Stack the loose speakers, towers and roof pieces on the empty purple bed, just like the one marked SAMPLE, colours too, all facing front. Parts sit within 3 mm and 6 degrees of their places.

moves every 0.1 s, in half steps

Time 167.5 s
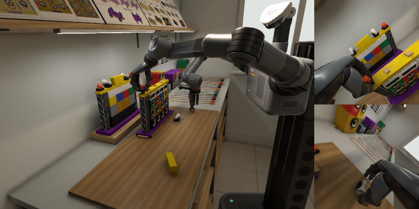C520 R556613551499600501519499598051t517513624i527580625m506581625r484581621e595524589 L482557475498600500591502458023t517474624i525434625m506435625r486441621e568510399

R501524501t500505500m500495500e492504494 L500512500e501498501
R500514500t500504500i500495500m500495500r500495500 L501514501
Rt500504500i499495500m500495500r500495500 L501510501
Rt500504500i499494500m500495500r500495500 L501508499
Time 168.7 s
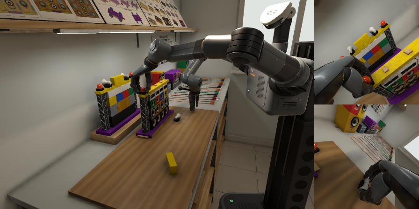C520 R556614551499600501519499598035t516521623i526572625m506573625r486567621e594524589 L482560475498600500591502458023t517475624i525434624m506435625r486441621e568510399

R496436498500498500500 Lt500501500i500498500m500498500r500498500
R490412495500492500500 Lt500501500i500498500m500498500r500497500
R482400490499484499500 Lt500502500i500498500m500498500r500497500
R471398486499476499500 L500496500t500505500i500495500m500493500r499493500
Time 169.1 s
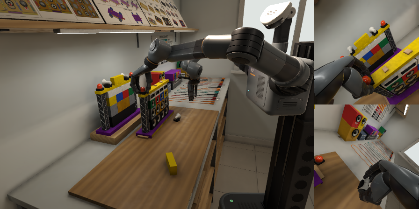C520 R552593549499600500510500599035t516520623i526572625m506572625r486566621e600518590 L482560475498600500591502458029t516477624i526431625m506432625r486438621e568510399

R457404480500468500500e510464490 L500484500t500507499i501492500m500491499r499486500
R447412476500460500500e503466486 L500468500t500505499i501494500r499489500
R440420472500454500500e499472484 L502444496t500502500m500497500r499492500
R437426471501450501500 L505432490500498500500t500499500i500501500m500501500r500498500
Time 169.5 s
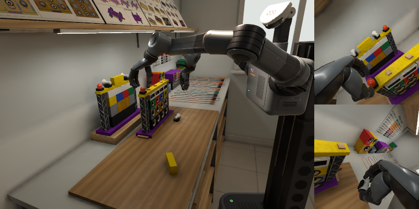C520 R540574544499600500478500598035t516520623i526572625m506572625r486566621e601511587 L482551474498600500591502458042t516482623i526424625m506424625r485425621e569508400

R436428470501448501500 L512448475500494500500i500501500m500501500
R434428469500446500500 L520478457500490500500
R432428468499446501500 L526510431500484500500
R432428468499448501500t503518496 L533532413500480500500e544498430
